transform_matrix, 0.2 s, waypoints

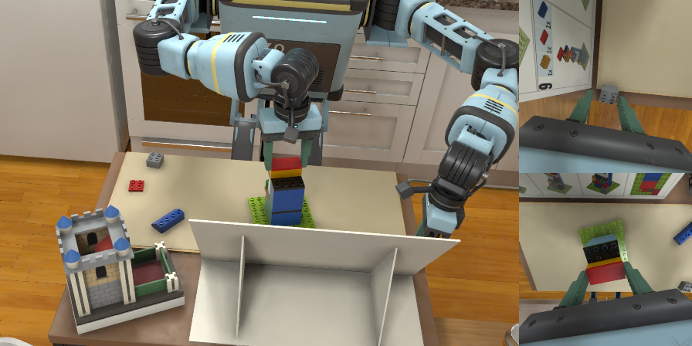R 535 11 157, -1 0 -100, 24 -97 0, 63. L 640 288 50, 7 -17 -98, -99 13 -9, 44. Base. Camera 1503 -28 956, -76 -1 -65, -6 100 5
right matrix: 0.971 0.239 -0.014 0.535 0.239 -0.971 0.001 0.011 -0.014 -0.004 -1.000 0.157; gripper: 0.063
left matrix: -0.148 -0.987 0.067 0.640 -0.976 0.135 -0.168 0.288 0.157 -0.090 -0.983 0.050; gripper: 0.044
base: 0.000 0.000 0.000

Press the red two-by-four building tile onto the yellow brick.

right matrix: 0.971 0.237 -0.016 0.535 0.237 -0.971 -0.001 0.011 -0.016 -0.002 -1.000 0.156; gripper: 0.072
left matrix: -0.148 -0.987 0.066 0.640 -0.976 0.135 -0.168 0.288 0.157 -0.090 -0.984 0.050
